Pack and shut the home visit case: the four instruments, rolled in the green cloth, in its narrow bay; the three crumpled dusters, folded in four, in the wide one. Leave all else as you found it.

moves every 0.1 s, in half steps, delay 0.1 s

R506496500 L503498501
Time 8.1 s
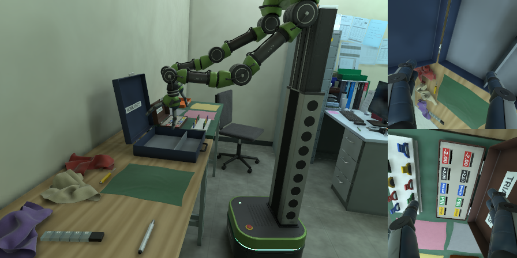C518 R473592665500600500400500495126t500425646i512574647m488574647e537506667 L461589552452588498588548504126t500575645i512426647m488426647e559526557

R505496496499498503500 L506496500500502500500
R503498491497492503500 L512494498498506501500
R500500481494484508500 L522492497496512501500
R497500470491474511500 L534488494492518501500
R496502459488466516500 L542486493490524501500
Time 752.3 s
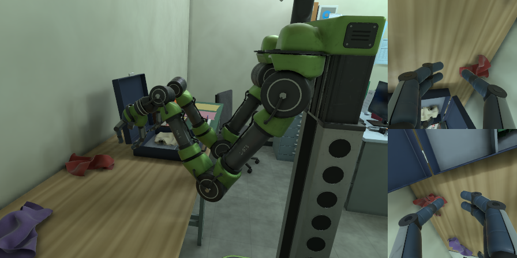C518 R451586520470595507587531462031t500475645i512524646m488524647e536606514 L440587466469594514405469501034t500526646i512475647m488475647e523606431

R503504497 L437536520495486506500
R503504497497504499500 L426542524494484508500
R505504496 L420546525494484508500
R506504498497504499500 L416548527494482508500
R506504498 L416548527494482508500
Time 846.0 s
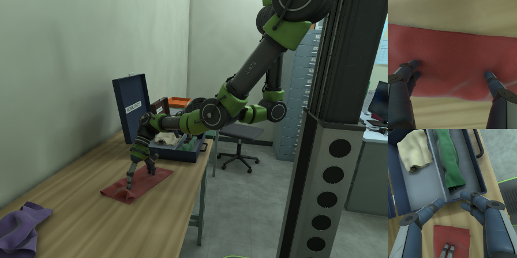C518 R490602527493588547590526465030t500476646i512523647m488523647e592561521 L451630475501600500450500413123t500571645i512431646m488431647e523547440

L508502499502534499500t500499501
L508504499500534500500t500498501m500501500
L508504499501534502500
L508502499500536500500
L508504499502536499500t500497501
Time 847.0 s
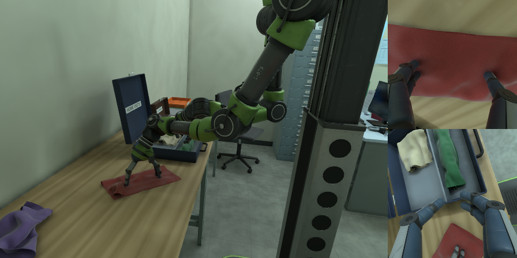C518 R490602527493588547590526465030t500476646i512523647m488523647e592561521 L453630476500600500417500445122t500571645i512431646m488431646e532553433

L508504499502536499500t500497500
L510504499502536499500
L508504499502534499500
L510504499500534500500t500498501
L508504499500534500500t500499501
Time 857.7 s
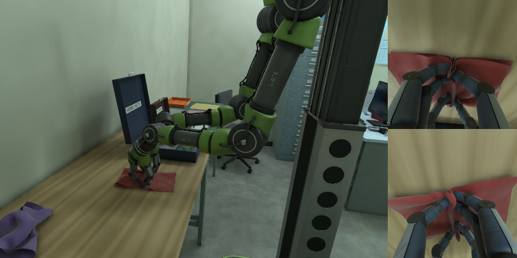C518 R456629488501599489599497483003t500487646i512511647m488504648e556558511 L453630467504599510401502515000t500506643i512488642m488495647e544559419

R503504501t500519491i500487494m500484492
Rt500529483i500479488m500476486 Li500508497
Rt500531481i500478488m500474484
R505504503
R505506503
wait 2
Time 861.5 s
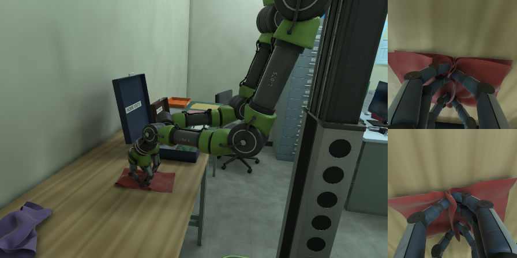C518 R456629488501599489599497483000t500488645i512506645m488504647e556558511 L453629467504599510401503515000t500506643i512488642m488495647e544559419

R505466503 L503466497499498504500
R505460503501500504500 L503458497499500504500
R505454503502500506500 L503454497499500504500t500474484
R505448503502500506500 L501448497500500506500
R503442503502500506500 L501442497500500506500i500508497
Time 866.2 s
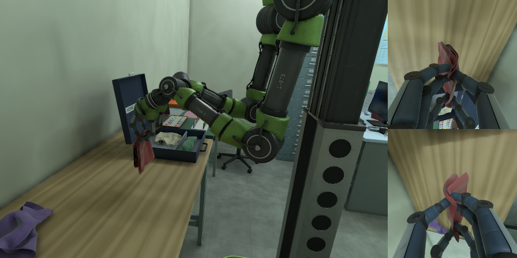C518 R457581488472596495595527485000t500488645i512505645m488504647e567560513 L453581467475596515405473514000t500505643i512489642m488495648e554561415

B500471500
B500460500
B500450500
B500442500
B500436500
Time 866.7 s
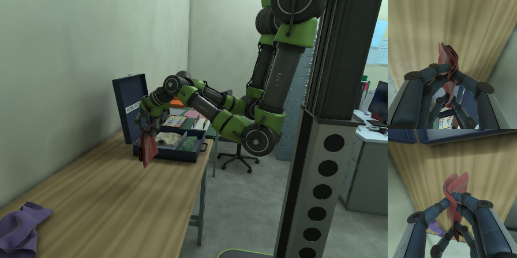C518 R459581503472596495595527485000t500488645i512505645m488504647e570560529 L455581482475596515405473514000t500505643i512489642m488495648e556561430

B500433500
B500432500
B500434500
B500437500
B500442500
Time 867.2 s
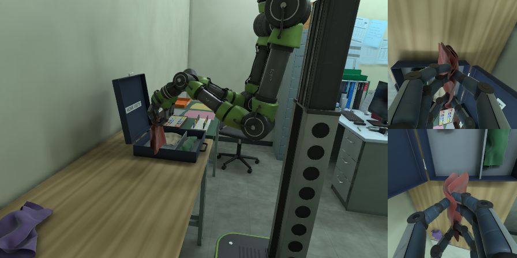C518 R465581537472596494595527485000t500488645i512505645m488504647e575560562 L461581516475596515405473514000t500505643i512489642m488495648e562561463

B500449500
B500458500
B500469500
B500480500
hold
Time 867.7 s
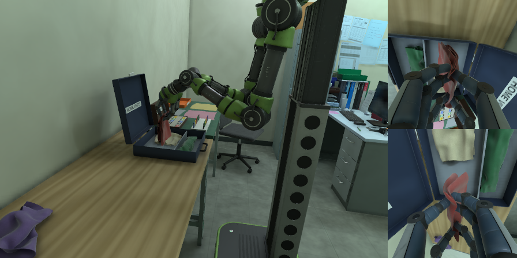C518 R469581562472596494595527484000t500488645i512505645m488504647e579560586 L465581541475596514405473514000t500505643i512489642m488495648e566561487

hold
hold
hold
hold
hold
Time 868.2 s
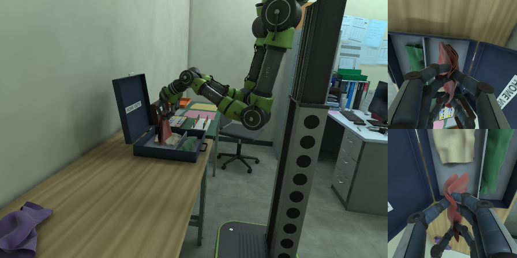C518 R469581562472596495595527485000t500488645i512505645m488504647e579560588 L465581541475596515405473514000t500505643i512489642m488495648e566561489

R503498503 L503498503
hold
hold
R504504499499500498500 L504502499
R507508502 L507508502499500496500
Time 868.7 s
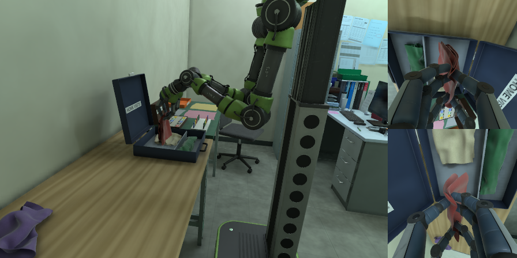C518 R469580563472596495595527484000t500488645i512505645m488504647e579560588 L465581542475596514405473514000t500505643i512489642m488495648e566561489

R514518506498500494500 L514518504500500494500
R519528507497500490500 L519526507499500490500
R523536507498500486500 L523536507498500488500
R525542507498500486500 L526540509498500486500
R525542505498500486500 L525542507497500484500
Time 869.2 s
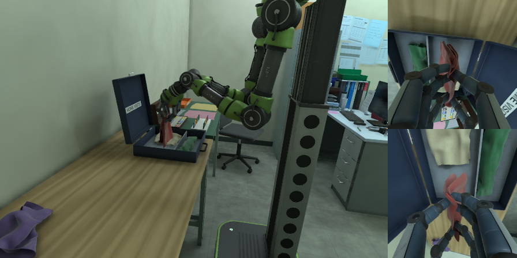C518 R471585563477597493596522484000t500488645i512505645m488504647e580561588 L468585542479597514404478514000t500505643i512489642m488495648e566561489

R522542503498500486500 L524542503497500484500
R519540500498500486500 L519540500498500486500
R516538499498500488500 L516538499498500488500
R512536498499500490500 L512534498499500490500
R508532499498502492500 L508532499499500492500
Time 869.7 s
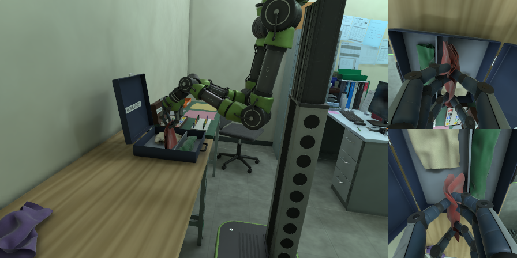C518 R475593564486599492598512484000t500488645i512505645m488504647e581561589 L472593543489599512402488514000t500505643i512489642m488495648e566561489

R502528499498502492500 L504528499498500494500
R498522501 L498524501498500494500
R492520501499500496500 L490520501
R486516502 L484516503
R480514502499500498500 L480514502499500498500
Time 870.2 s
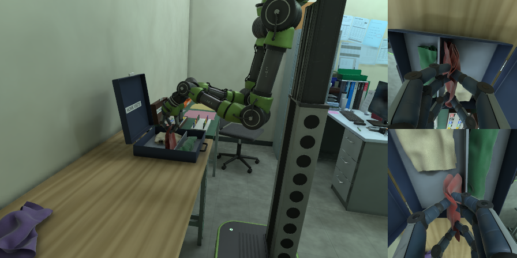C518 R476599564491599491598507483000t500489645i512505645m488504647e580561589 L472599543494599511401493515000t500505643i512489642m488495648e565561490

R476512503 L478512503
R476514503499500498500 L476512503499500498500
R475514506 L476514503
R477516505501500497500 L476516503501500497500
R477518505501500497500 L474518504501500497500
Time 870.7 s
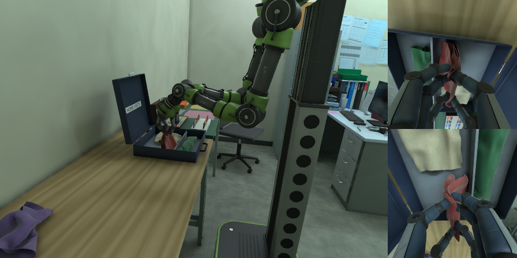C518 R471602564493599490598506483000t500489645i512505645m488504647e575560588 L467602544496599511401494515000t500505643i512489642m488495648e561560492

R474518504501500496500 L474520504499500496500
R474522504 L474522504499500496500
R474522504499500496500 L474522504
R474522504 L476522503499500498500
R477522505499500498500 L477522505499500498500
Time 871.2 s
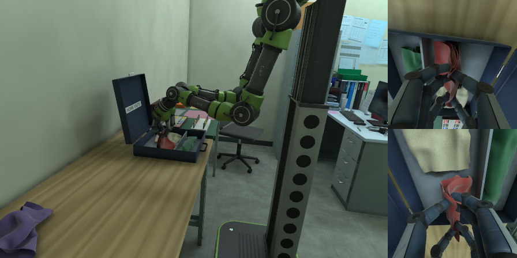C518 R465607565495599490599503484000t500489645i512505645m488504647e570558587 L462607545498599510401497515000t500505643i512489642m488495648e556559495

R477522505499500498500 L477522505499500498500
R478524505 L478524505
R478524503 L478524503499500498500
R478524503 L478526503
R478526503499500498500 L478524503499500498500
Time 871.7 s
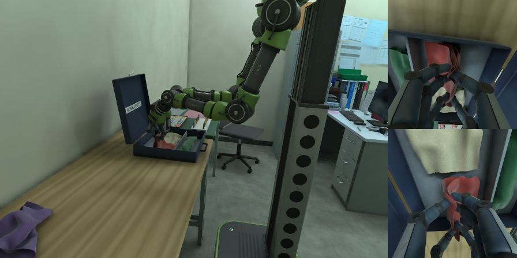C518 R460612566497599490599501484000t500489645i512505645m488504647e564557586 L457612546500599510401499515000t500505643i512489642m488495648e551557497

R478524503 L478524503
R480524504 L480524502
R480524504 L480524502
R482522504 L482524504
R482522504 L484522503
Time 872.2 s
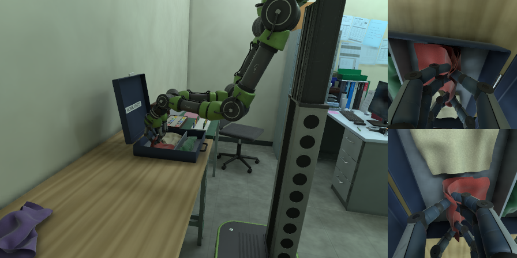C518 R456617567498599490599500484000t500489645i512505645m488504647e559555586 L452617546501600510401500515000t500505643i512489642m488495648e546555499

R484522503 L484520503
R484520503 L486520502
R488520502 L486520502
R490518501 L488518502
R492516501 L490518501
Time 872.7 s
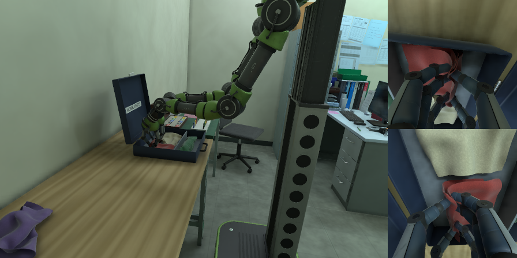C518 R452622568498599490599500484000t500489645i512505645m488504647e555553585 L449622547501600510401500515000t500505643i512489642m488495648e542554500

R494516502 L494516500
R494512502 L496512501
R498510501 L498508501
R498504501 L500506500
hold
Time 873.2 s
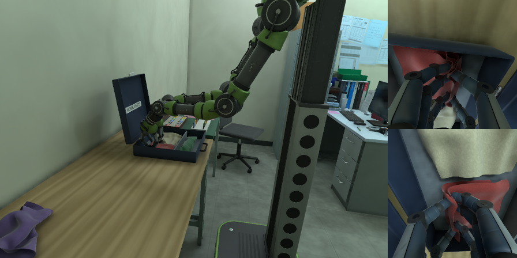C518 R450625568498599490599500484000t500489645i512505645m488504647e552552585 L447625547501600510401500515000t500505643i512489642m488495648e540553501

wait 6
Rt500528484i500482491m500475486 Lt500476485i500508497m500527485
R502500499t500517491i500493496m500488492 Lt500488493i500503500m500514492
Rt500499499i500507501m500507498 L500498500t500507500i500495503m500495497
Rt500491501i500514502m500515499 Lt500516502i500492504m500486499
Rt500488502i500515502m500517500 Lt500518503i500491504m500485499
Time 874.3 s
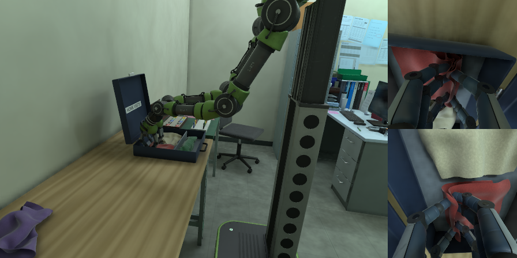C518 R450626568498599490599500484001t500489644i512509645m488507646e552552585 L447626547501600510401500515000t500507643i512486644m488492647e540553501

Rt500488501 Lt500515502i500494502m500486500
Rt500495500i500504500m500506500 Lt500505501i500498501m500494500
Rt500499500m500501500 Lm500499500
hold
R500498500t500504499i500496499m500497499 Lt500499500
Rt500508497i500493498m500493498 L500500500
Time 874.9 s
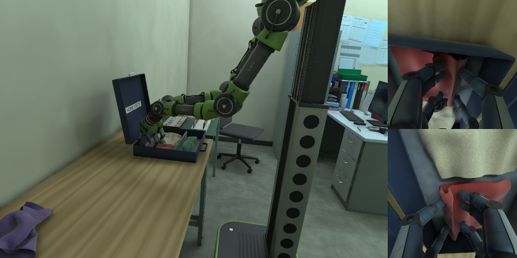C518 R450626568498599490599500484026t500478646i512520647m488521646e552552585 L446626547501600510401500515025t500522646i512480647m488480646e539553501

R498498501t500501500i500500501m500499500
R498500501t500498501i500502501m500501501 L498500501
R498500501
L498498501
Rm500501500
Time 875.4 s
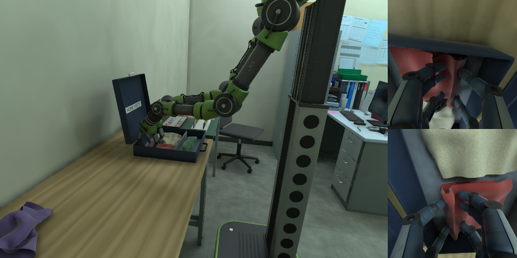C518 R449626568498599490599500484023t500479645i512519647m488519647e551551585 L446626547501600510401500515024t500522646i512480647m488480646e539552502

L500498500
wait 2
R500498500
hold
R500496500 L502496499
R503492501 L502494499
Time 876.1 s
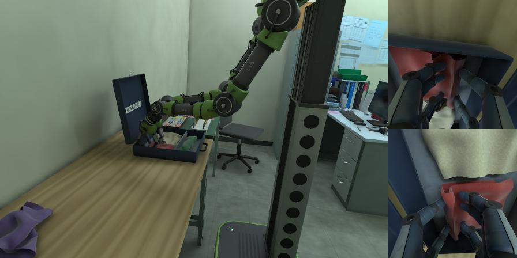C518 R449626568498599490599500484024t500479645i512520647m488520647e551551585 L446626547501600510401500515024t500522646i512480647m488480646e539552502

R504488501 L502488499
R504484501 L504484499
R504480499 L504478499
R504474499 L504476501
R504472499 L504472501
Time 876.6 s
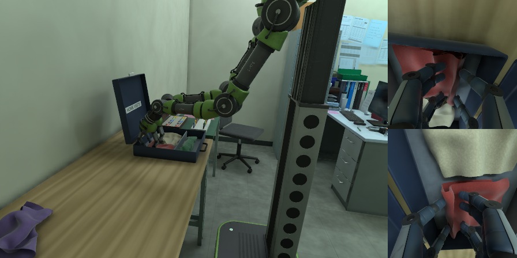C518 R449623568498599490599500484024t500479645i512520647m488520647e552551585 L446623547501600510401499515024t500522646i512480647m488480646e539552502

R506468498 L506470500
R506466498501500502500 L508466498501500502500
R510462499501500504500 L510462497501500504500
R510460499502500506500 L510460499501500504500
R514458498502500506500 L512458498502500506500
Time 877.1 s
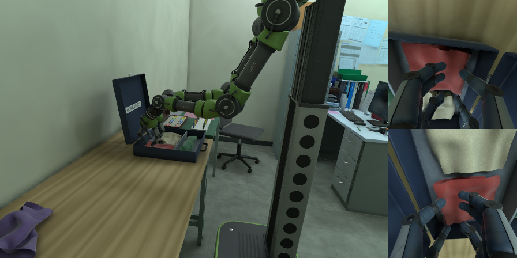C518 R450617568497599490599502483024t500479645i512520647m488520647e554553585 L447617547500599510401498515024t500522646i512480647m488480646e541553501

R514454498500500506500 L515454500502500506500
R518454496500500506500 L516452497501500508500
R518454498501500508500 L518454498501500508500
R518458496502500508500 L518460496500500506500
R514468498502500506500 L515468500502500506500
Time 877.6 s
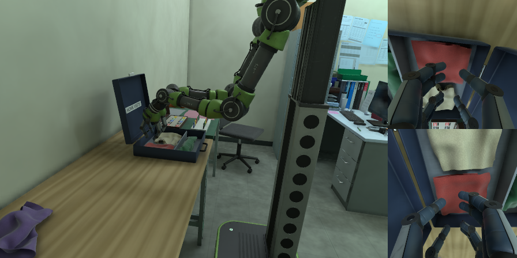C518 R453608567492599490598507483024t500479645i512520647m488520647e559555586 L449608547495599511401493515024t500522646i512480647m488480646e546556499

R510478499 L512480498
L506488498
hold
hold
hold
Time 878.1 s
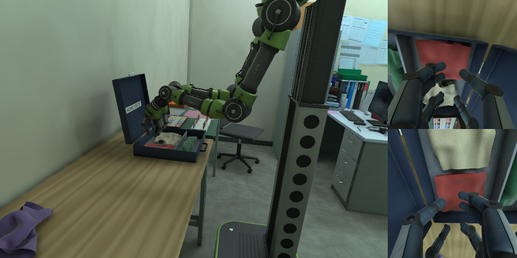C518 R454605567490599491598508484024t500479645i512520647m488520647e562556586 L451605547493599512401491515024t500522646i512480647m488480646e549557498

R503500503t500498500i500503500m500503500
R506500505499500498500t500489500i500511500m500511500
R510500512501502496500t500481500i500519500m500519500
R514500517501502491500t500475500i500525500m500525500
R517502522501502489500t500473500i500528500m500528500
R519502526500502487500t500478500i500523500m500523500
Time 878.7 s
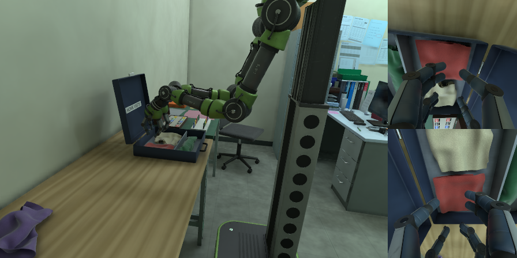C518 R455605569493599491598506483064t500459646i512539647m488540647e562556587 L451605547493599512401491515024t500522646i512480647m488480646e549557498

R521504527500504487500i500514499
R521504527502504487500
R521508527502504487500
R522510524500502487500
R521516521500502487500
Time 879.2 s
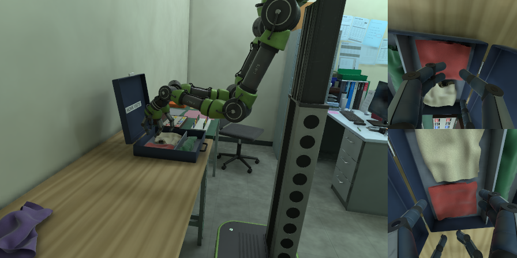C518 R459606574501600492598498481099t500441646i512557647m488558647e561556588 L451605547493599512401491515024t500522646i512480647m488480646e549557498

R523518518500502487500
R523522518500504487500
R522522516499504490500
R522524516499504490500
R521524514499502490500
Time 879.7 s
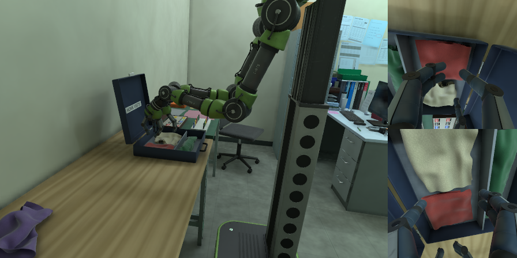C518 R463610578509599492597489479100t500441646i512558647m488558647e561556589 L451605547493599512401491515024t500522646i512480647m488480646e549557498

R519524513499502492500
R514522510500502494500
R511522507501502496500
R508522504
R504522501
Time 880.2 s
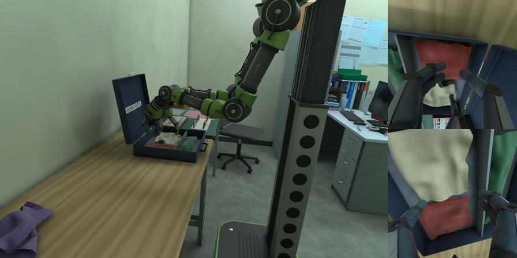C518 R466615580514599491596484477100t500441646i512558647m488558647e562556589 L451605547493599512401491515024t500522646i512480647m488480646e549557498

R503522501
R502524499
R502522499
R502520499
R502518499
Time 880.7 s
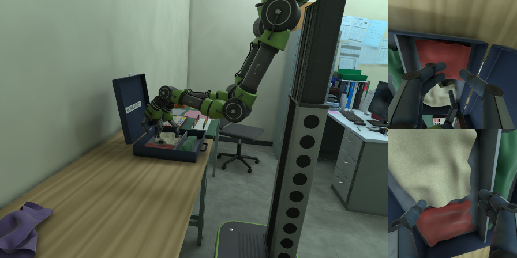C518 R467620581515598491596483477100t500441646i512558647m488558647e561556589 L451605547493599512401491515024t500522646i512480647m488480646e549557498

R500514500
R500510500
hold
hold
hold
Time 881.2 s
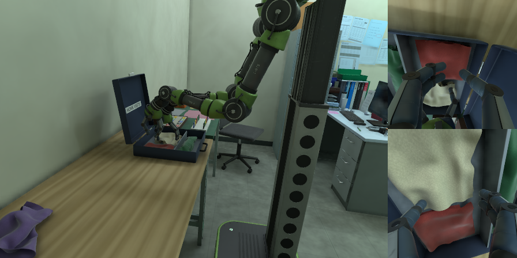C518 R466623581515598491596483477100t500441646i512558647m488558647e561556589 L451605547493599512401491515024t500522646i512480647m488480646e549557498

hold
R504500499
R504502499
R502506499
R502508499
R502510499
R502512499
R502512499
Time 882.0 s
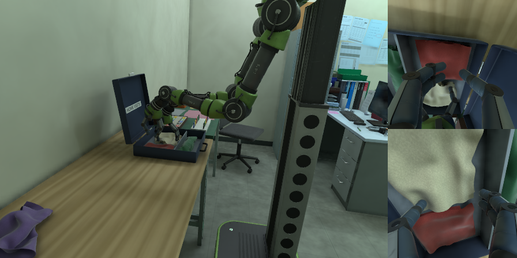C518 R467624581515598491596483477100t500441646i512558647m488558647e561556589 L451605547493599512401491515024t500522646i512480647m488480646e549557498

R502510499
R502510499
R502498499
hold
Rt500499499
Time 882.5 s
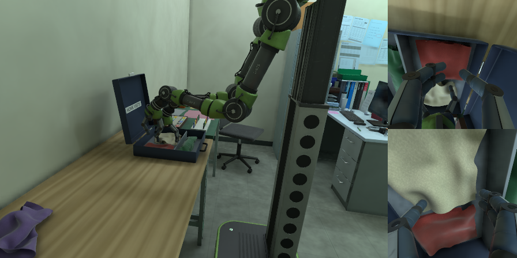C518 R466626581514599491596484477099t500442646i512558647m488558647e561556589 L451605547493599512401491515024t500522646i512480647m488480646e549557498

hold
hold
Rt500499500
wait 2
R498498501
R496498499
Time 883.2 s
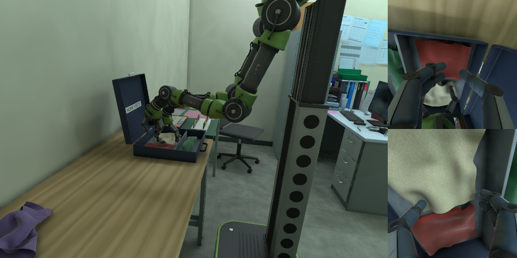C518 R467626581515599491596484477100t500441645i512558647m488558647e561556589 L451605547493599512401491515024t500522646i512480647m488480646e549557498

R492498501
R490500501
R490500501
R488500502
R487500500
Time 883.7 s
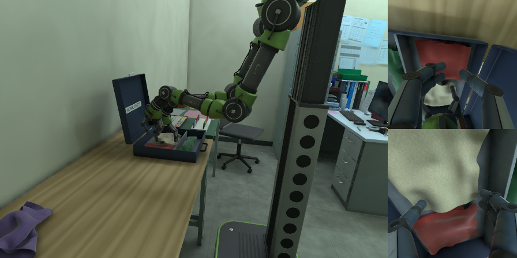C518 R465626581515598491596483477100t500441645i512558647m488558647e559555589 L451605547493599512401491515024t500522646i512480647m488480646e549557498

R487498500
R487498500t500500501
R488498502
R490498501
R490498501
